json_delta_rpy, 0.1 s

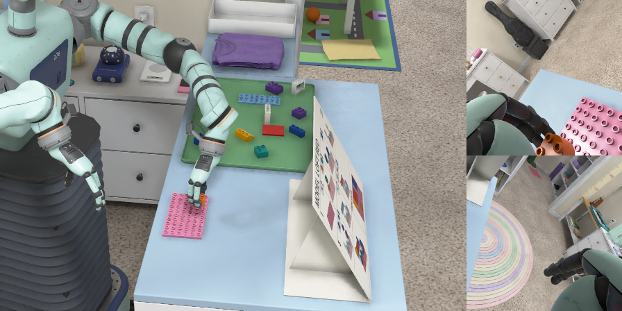R 414 -391 271, 0 0 -100, 93 -38 0, 81, tips 13 -10 103, 18 89 104, 3 90 105. L 553 -105 78, 0 1 -100, 4 100 1, 25, tips 13 -20 104, 18 -58 105, 3 -56 105. Base. Camera 1026 -1397 1204, -23 77 -59, 95 31 3

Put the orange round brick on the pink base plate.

{"left": {"position": {"x": -0.5, "y": 0.8, "z": -9.2}, "rotation": {"roll": -0.3, "pitch": 0.0, "yaw": 0.0}, "grip": 0.12}}
